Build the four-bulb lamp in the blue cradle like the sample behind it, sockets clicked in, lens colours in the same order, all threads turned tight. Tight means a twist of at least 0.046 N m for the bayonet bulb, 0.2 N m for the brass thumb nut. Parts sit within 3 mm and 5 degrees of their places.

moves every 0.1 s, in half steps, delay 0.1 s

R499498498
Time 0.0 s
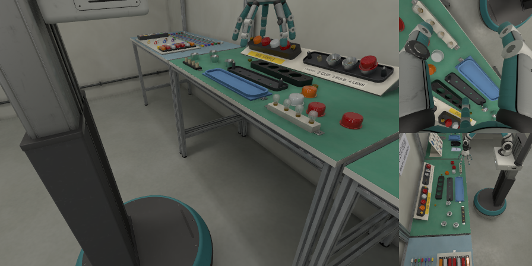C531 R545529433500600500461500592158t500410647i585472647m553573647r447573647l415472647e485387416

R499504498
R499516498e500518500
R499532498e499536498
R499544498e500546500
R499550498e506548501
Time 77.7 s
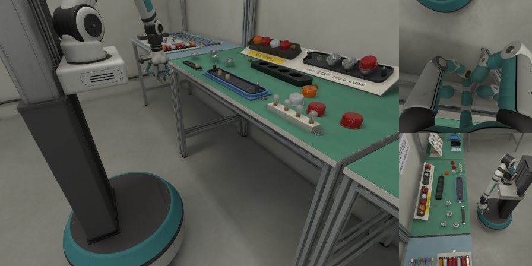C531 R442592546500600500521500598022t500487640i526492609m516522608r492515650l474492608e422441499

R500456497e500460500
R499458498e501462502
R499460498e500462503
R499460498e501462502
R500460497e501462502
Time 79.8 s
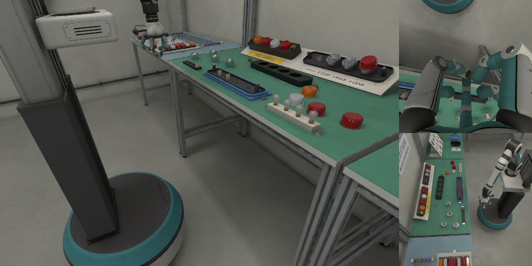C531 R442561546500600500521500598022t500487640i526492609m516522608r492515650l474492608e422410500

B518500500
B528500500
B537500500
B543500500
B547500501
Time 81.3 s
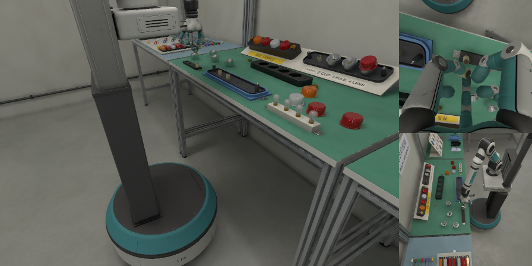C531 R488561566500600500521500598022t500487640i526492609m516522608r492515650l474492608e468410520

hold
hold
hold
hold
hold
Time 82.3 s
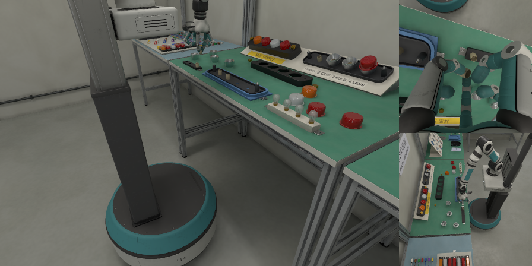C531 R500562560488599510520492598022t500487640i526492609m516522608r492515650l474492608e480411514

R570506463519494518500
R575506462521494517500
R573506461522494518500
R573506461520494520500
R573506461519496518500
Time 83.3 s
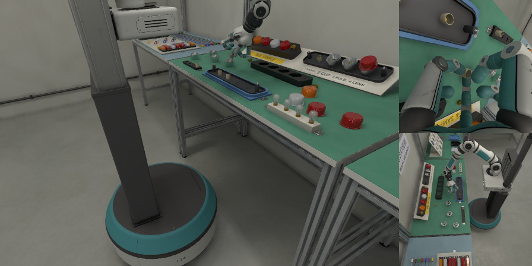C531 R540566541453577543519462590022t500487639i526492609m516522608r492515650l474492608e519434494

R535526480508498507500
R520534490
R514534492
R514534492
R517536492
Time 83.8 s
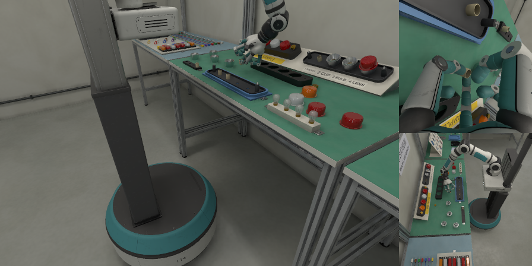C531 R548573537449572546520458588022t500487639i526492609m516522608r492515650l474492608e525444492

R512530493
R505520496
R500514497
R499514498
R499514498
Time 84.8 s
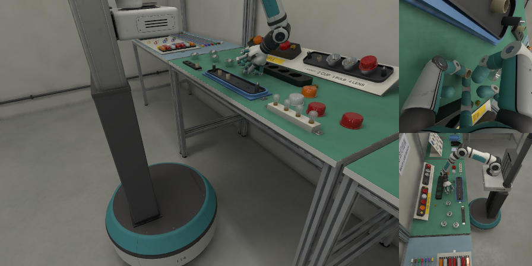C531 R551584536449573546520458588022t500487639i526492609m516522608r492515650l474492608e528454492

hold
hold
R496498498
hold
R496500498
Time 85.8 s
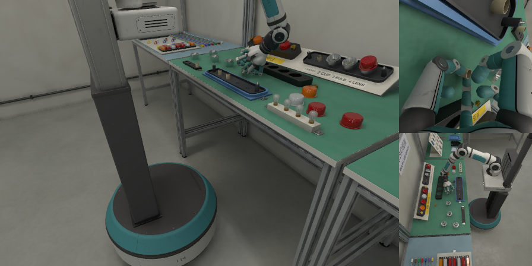C531 R551584536449573546520458588023t500486639i526492609m516522608r492515650l474492608e528453492

R499498498t500495501r495501500
Rt500498499r497502500
Rt500501498r499502500
Rt500502499r501501499
hold
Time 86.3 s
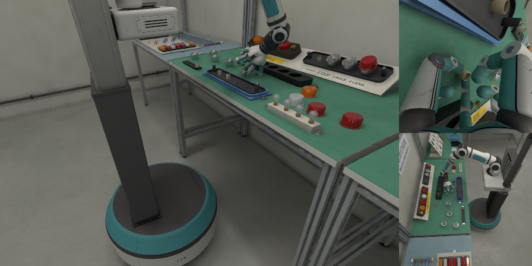C531 R551584536449573546520458588027t500483639i526492609m516522608r489517649l474492608e528453492

Rt500500501
Rt500499502r498502500
hold
Rt500501499r497502500
Rt500501499
Rt500501499r499501499
R502492493r500500499
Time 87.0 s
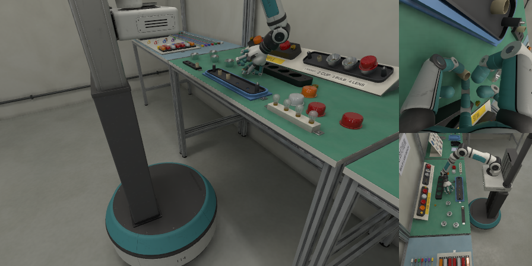C531 R551584536449573546520458588029t500484639i526492609m516522608r486519649l474492608e528453492

R509484488t500499500
R510480487t500499501r501499499
R510482490
R510482490t500499502
R510478490t500499501
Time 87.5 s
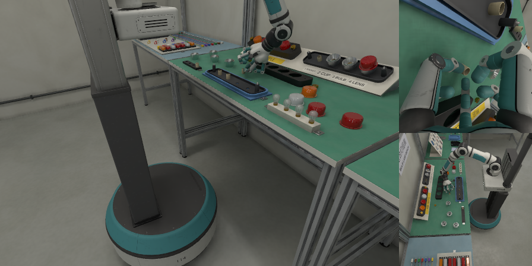C531 R553581534449573546520458588029t500483640i526492609m516522608r487518647l474492608e528452491

R507460492t500501499
R502444496t500500499
R499434498t500501499
R497438500499500498500t500500499
R494458502493500491500
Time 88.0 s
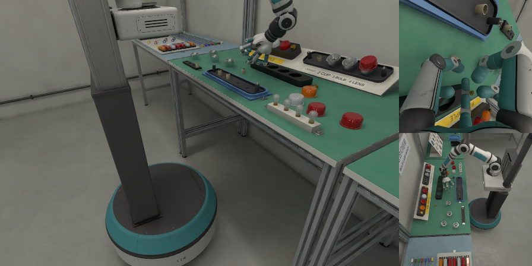C531 R555569532450573546520458588028t500483640i526492609m516522608r487518647l474492608e525443489

R491480505483500481500t500499501
R489490509479500476500
R489490509479500476500t500499502
R488492507477500477500
R489492506476500476500t500501499
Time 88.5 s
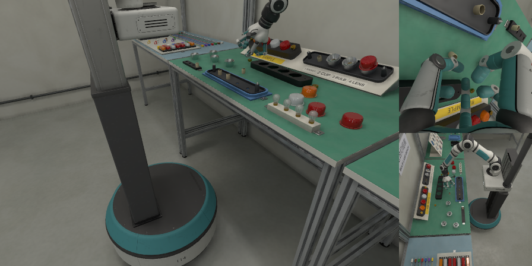C531 R553563534465588533513470595029t500482641i526492609m516522608r487518647l474492608e514427494

R491492507478500474500t500500499
R491492507479500476500t500501499
R489492506477498477500t500501499
R488492507477500477500
R488494507478500474500t500499500
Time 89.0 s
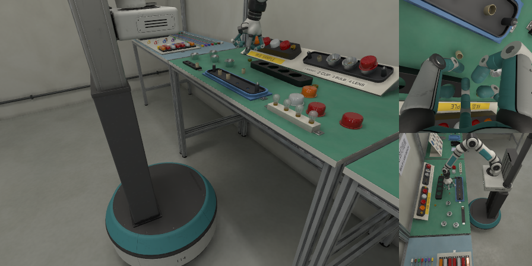C531 R551562535484598514509487599028t500483640i526492609m516522608r487518647l474492608e505420499

R489494506479500476500t500499501
R495494504489500486500t500498502
R500496500496500495500t500500501
Rt500501498
Rt500501499
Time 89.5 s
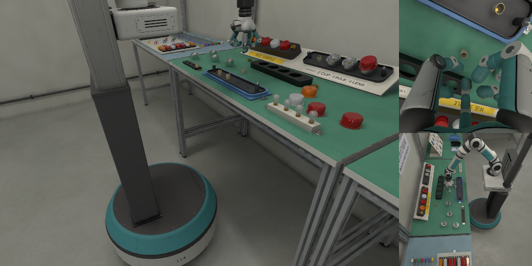C531 R550561537500600500508500600029t500482641i526492609m516522608r487518647l474492608e498416504

Rm500500501
R498498497t500490505i503499511m502503511r494508503l497499511
Rt500467512i519494531m512516531r481525506l481494531
Rt500447510i544485537m527537537r469543503l456485538
Rt500444502i553482525m533545525r467545497l447482525
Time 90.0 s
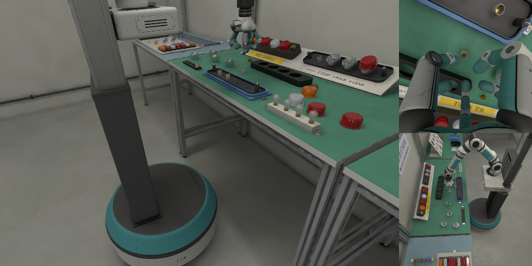C531 R550561537500600500508500600081t500451651i544486639m527537639r470541653l455486639e498416504

Rt500459495i537487508m523532508r477532493l463487508
Ri521493499m513518499l480493499
hold
Ri504499499l496499499
hold
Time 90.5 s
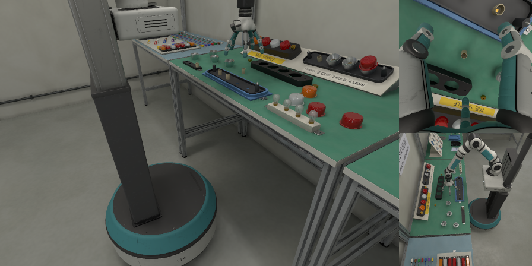C531 R550561537500600500508500600158t500410647i586472647m553573647r447572646l415472647e498416504

R500504497t500510500i497501500m498497500r502497500l503501500
R504514499500504500500t500514500i494502500m496494500r504494500l506502500
R506526498500508500500i491503500m494493500r506492500l508503500
R505538496500512500500t500507500i491503500m494492500r506492500l509503500
R502546496500516500500t500505500i490503499m494492499r506492500l510503499
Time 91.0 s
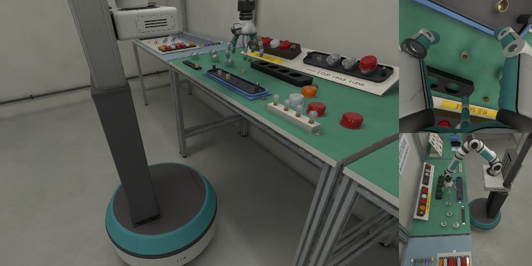C531 R551567537500600500513500599140t500425647i576475647m547565647r454564647l424475647e502420506

R500546497502516499500t500504500i490503499m494492499r506492500l510503499
R499542498502512499500t500504500i491503500m494492500r507491500l510503500
R499536498500508500500t500504500i491503500m494491500r507491500l509503500
R499526498500504500500t500506500i490503500m493491500r507491500l510503500
Rt500507500i489504500m493490500r507491500l511504500
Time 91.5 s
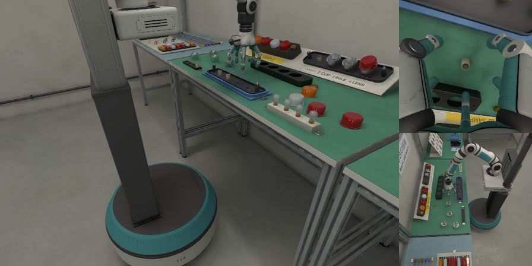C531 R551578537500600500523500597113t500432647i561480647m537551647r463551647l439480647e507428509

Rt500508500i489504500m493491500r507491500l511504500
Rt500508500i489504500m493491500r507490500l511504500
Rt500508500i489504500m493491500r507490500l511504500
Rt500508500i489504500m493490500r507490500l511504500
Rt500509500i489503500m493490500r507490500l511503500
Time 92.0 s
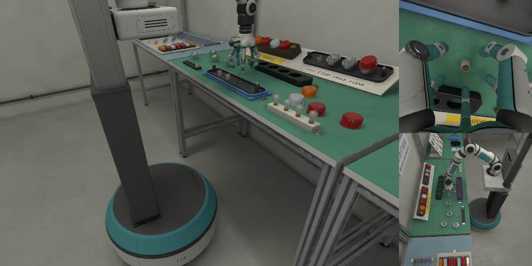C531 R551578537500600500523500597085t500443647i546485647m528539647r473538647l454485647e507428509

Rt500510500i489503500m493490500r507490500l512503500
Rt500511500i489503500m493490500r507491500l512503500
Rt500511500i488504500m494491500r503495500l511504500
Rt500511500i495502500m497496500r503495500l505502500
Rt500511500i495502500m498497500r502496500l504502500
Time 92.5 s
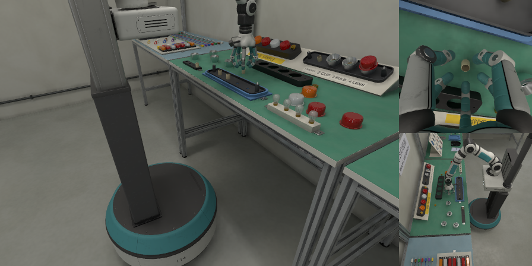C531 R551578537500600500523500597051t500461647i529490647m518525647r481526647l471490647e507428509

Rt500511500
Rt500507498i488504496m493490496r507491496l512504496
R499504498t500501500i499500500m499499500r501500500l501500500
R499516498t500501500i499500500m500499500r501500500l501500500
R500524497i504499501m503504501r497503501l496498501
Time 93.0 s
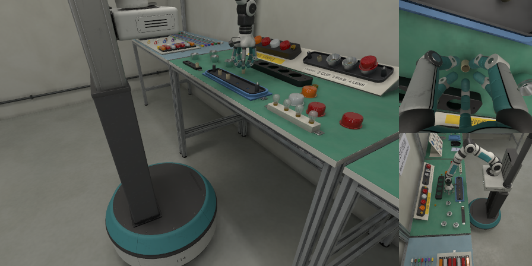C531 R551579537500600500523500597036t500470646i523492646m514520646r486520646l477493646e507428509

R500524497
R499516498
hold
hold
hold
hold
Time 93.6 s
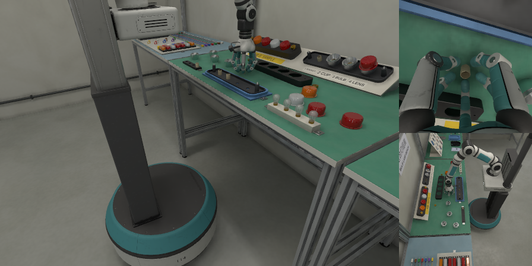C531 R551584537500600500523500597040t500472646i526492646m517523646r483522646l474491646e509432510

hold
hold
R500498497
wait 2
Rt500501500
Rt500504500i496501500m498497500r503497500l503502500
Rt500508500i493502500m496494500r505495500l507503500
Rt500510500i490503500m494492500r506492500l510503500
Rt500510500i490503500m493491500r506491500l510503500
Rt500503498i496501498m497497498r502496498l504501498
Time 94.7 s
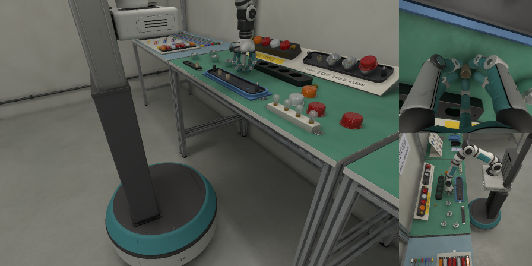C531 R551584537500600500523500597025t500481647i519494647m513517647r488517647l481494647e509432510

Rt500501500i499500500m499500500r500499500l501500500
Rt500502500m499499500r500501500l502501500
Rt500500501i499500500m500499500r501500500l501500500
Rt500504498i493502497m496494497r505494497l506502497
Rt500507496i488504494m494491494r507490494l510503494
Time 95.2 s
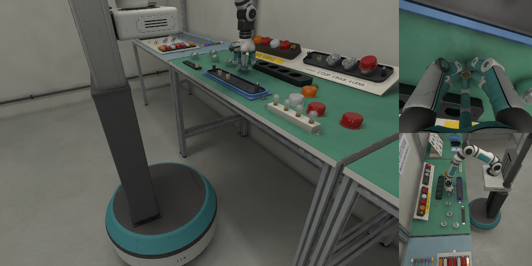C531 R551584537500600500523500597018t500484647i517494647m510514646r489514646l485495646e509432510

Rm494491495
R499496496l509503495
R499484496
R499468498
R495458491500502500500
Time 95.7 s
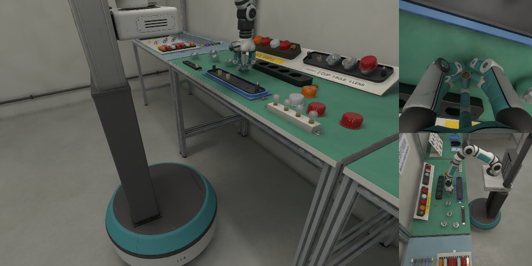C531 R551583537500600500523500597014t500485646i514495646m509512645r491512645l486495645e509431510

R493452478500504500500
R486458453500508500500
R478468429500512500500
R470480412500516500500
R467490405500516500500
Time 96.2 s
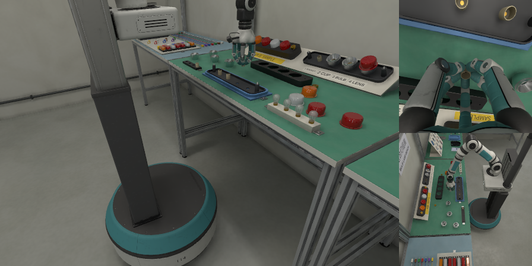C531 R548572527500600500529500596014t500485646i514495646m509512645r491512645l486495645e504421502

R467496402500516500500
R467500402500516500500
R471504411500514500500
R475510426498510501500m494493495r507493496
R482516451498506501500
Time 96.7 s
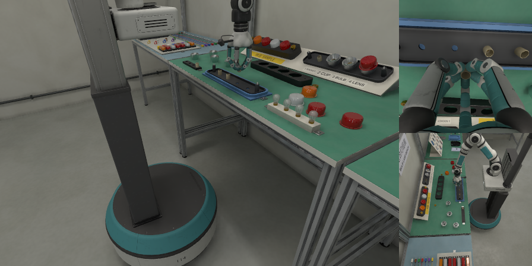C531 R540571502501600501543499590014t500485646i514495646m509512645r491512645l486495645e503414489

R490522475
R497516490500502500500
hold
hold
R497514500
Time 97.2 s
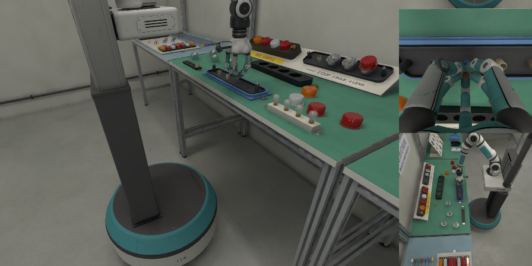C531 R537576495500600500546500589014t500485646i514495646m509512645r491512646l486495645e506416486

R496532501
R498530501
R500520500i490502494r507493494l508502496
hold
R499502498
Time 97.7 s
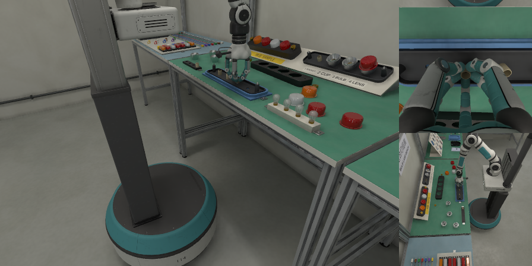C531 R537582495500600500546500589014t500485646i514495646m509512645r491512646l486495645e510421487

R499500498
hold
Rt500508496i487504493m492491494r509490493l512504494
R499500498t500516491i477507485m486482486r514482485l522507486
R499502498t500522485i470510476m481476477r519475476l529509477
R499504498i470510476m481476477
R499508498r519476477
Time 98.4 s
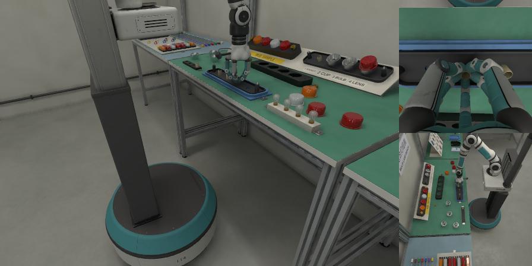C531 R537582495500600500546500589012t500486645i514495645m509512645r491511645l487495645e511421487

R499514498i469509476
R499522498
R497526500i470510476m482475477l528510477
R497532500
R497532500
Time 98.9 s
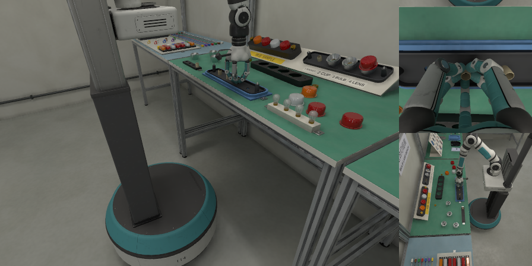C531 R537583495500600501546499589012t500486645i514496645m509511644r491510644l488495644e512422488

hold
hold
R497522500t500511494i483505491m490487491r510487491l515505491
R497512500t500501500i499500500m500499500r500499500l501500500
R497506500t500499500i500501500m500501500r500501500l500501500
R497502500i500500499l500500499
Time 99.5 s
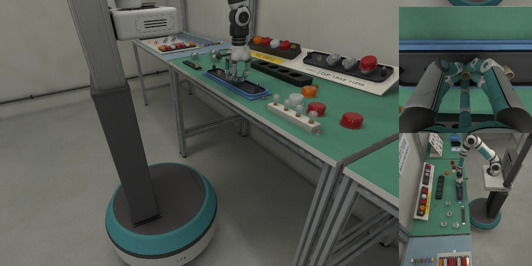C531 R537583495500600500546499589014t500485646i515495645m510512645r490511645l487494645e511422488

R497500500t500500499i500500499m500500499r500500499l500500499
R497496500t500500499i500500499r500500499l500500499
R499482498t500496500i504499500m503504500r498504500l496499500
R497464500t500489500i510497500m506509501r494509501l490497501
R490450510t500488501i510497501m506509502r494510502l488497502
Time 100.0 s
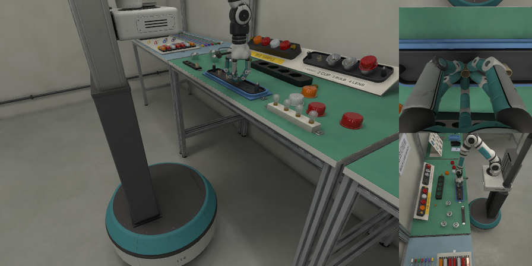C531 R537579495500600500546500589025t500479645i519494645m512516645r488515644l482493644e508419487

R481446527t500493501r496507502l492498502
R465458553i503499501
R450474576
R443486590
R441494594
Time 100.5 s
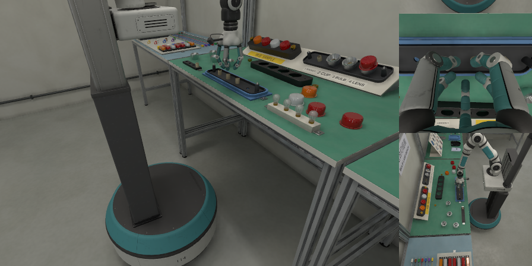C531 R528570509500600500546500589039t500472646i526492646m516522646r484522646l474491646e498411493

R440498592
R440500592
R440500592
R438500593l499500500
R439500595
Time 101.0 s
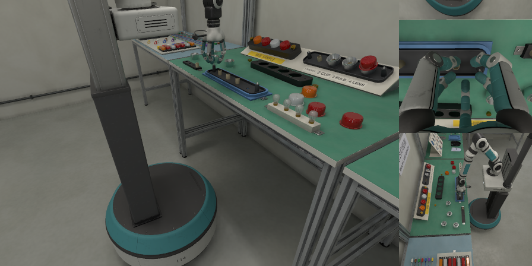C531 R512569535500600500546500589039t500472646i526492646m516522646r484522646l474491646e487411508

R442500595
R441500594
R441502591501500502500
R448510580
R457522566
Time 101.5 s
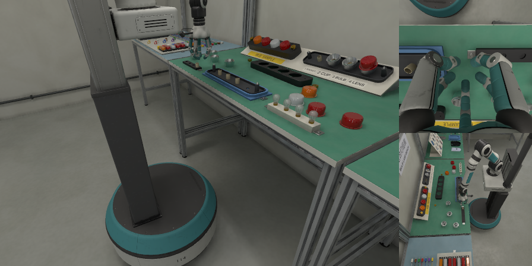C531 R496570561500600499546500589039t500472646i526492646m516522646r484522646l473491646e476414522

R473528541501500502500
R488528517
R497516502501500502500
hold
R500498497
